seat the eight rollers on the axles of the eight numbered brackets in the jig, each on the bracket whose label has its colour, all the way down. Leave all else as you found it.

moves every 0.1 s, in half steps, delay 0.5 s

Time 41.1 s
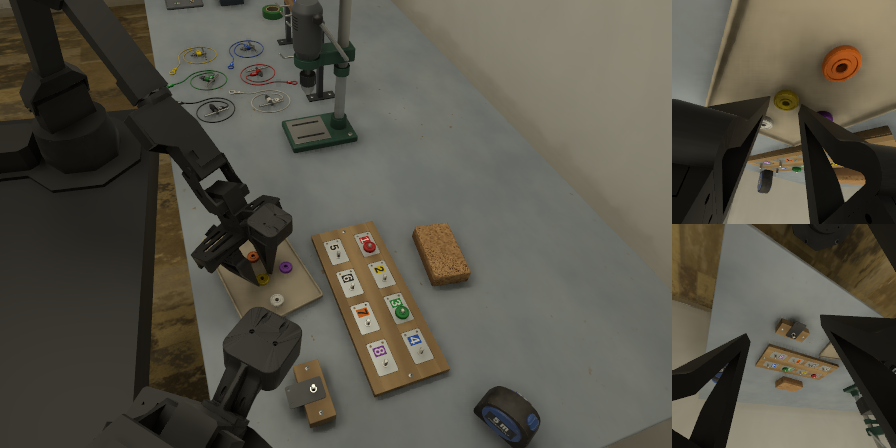C549 R484615274507596525416492554066 L478649346535591476561498579028

hold
hold
hold
hold
L505472495497500495500
L510448492494500490500
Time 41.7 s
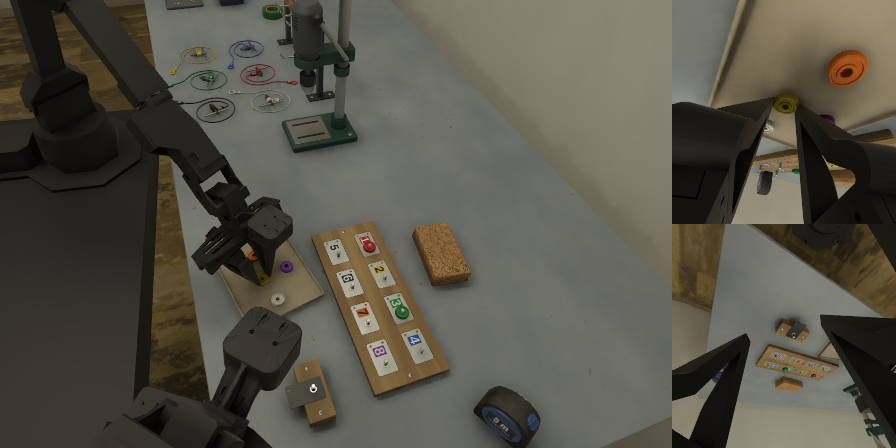C549 R484615274507596525416492554066 L478650346535591476561498579021

L522428493494498490500
L539416492494496490500
L571428496497492495500
L606442499500486500500
L633460504501482502500
L645480505503480505500
L652482503502482501500
L653482501499484498500
L646482501496486493500
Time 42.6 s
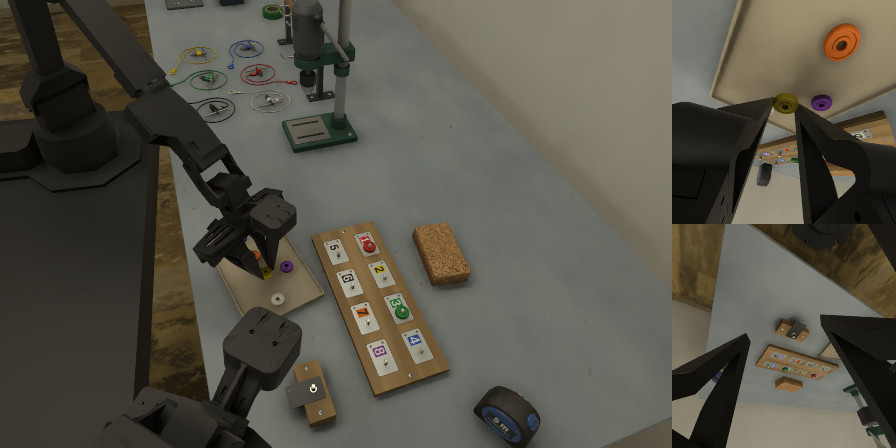C549 R484615274507596525416492554066 L481643346536590476560497580021

L636484501494486490500
L614488501494490490500
L585492499494492490500
L554496498496496493500
L532496496
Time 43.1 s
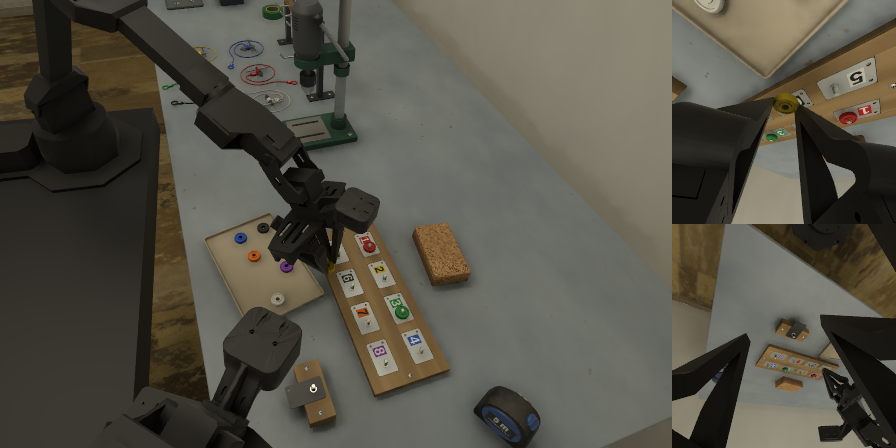C549 R484615274507596525416492554066 L507640347536592482550497586021

hold
L514486495
hold
hold
hold
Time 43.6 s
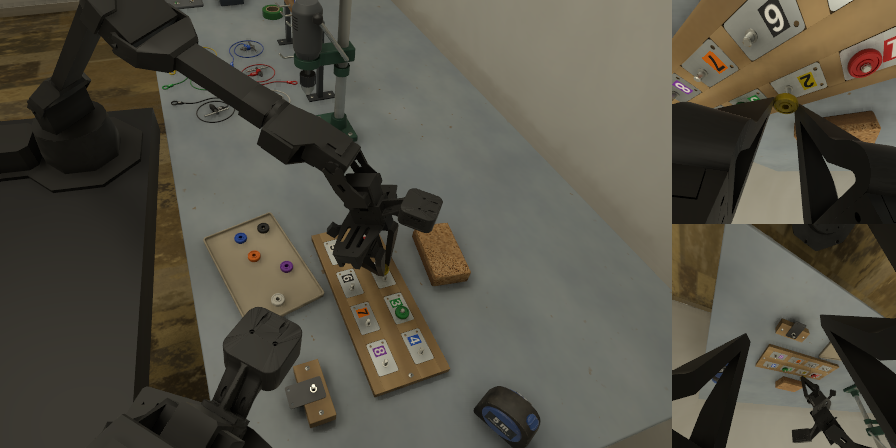C549 R484615274507596525416492554066 L526642348540590483544497590021

L511478497497500495500
L511486497499500498500
L509496498
L509498498
hold
